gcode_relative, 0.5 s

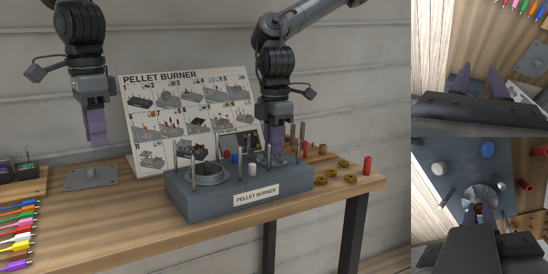R 251 -130 97, -1 0 -100, 99 -10 -1, 15. L 257 279 187, 0 0 -100, 99 12 0, 36. Base. Camera -367 312 373, 88 -37 -31, -40 -92 -3

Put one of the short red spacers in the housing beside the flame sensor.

T1 G91 G1 X0.3 Y-0.2 Z10.9 A0.0 B0.0 C0.0 S29.7
